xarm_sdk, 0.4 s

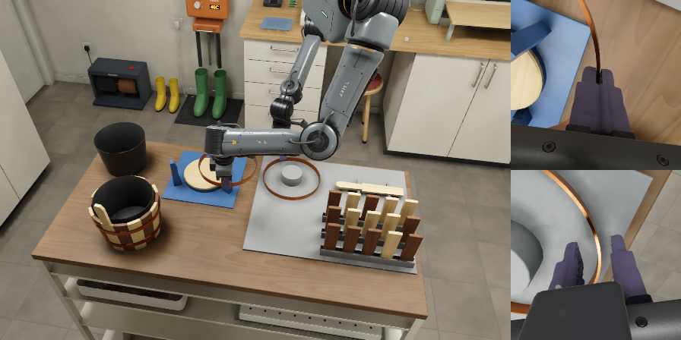R 145 -60 45, 0 9 -100, 7 -99 -9, 30. L 410 150 157, -3 -9 -100, 27 96 -10, 4. Base. Camera 579 1110 1155, -19 -69 -69, -96 26 1
right.set_servo_cartesian([144.9, -60.2, 44.9, -174.6, -0.2, 4.2])
right.set_gripper_position(271)
left.set_servo_cartesian([410.1, 149.6, 157.2, -174.5, -0.1, 164.0])
left.set_gripper_position(32)
base.move(0.0, 0.0, 0.0)

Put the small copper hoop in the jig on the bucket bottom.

right.set_servo_cartesian([145.1, -59.9, 44.9, -174.5, -0.2, 4.2])
left.set_servo_cartesian([461.7, 69.9, 158.0, -174.5, -0.2, 165.6])
left.set_gripper_position(0)
base.move(0.1, 0.0, 0.0)
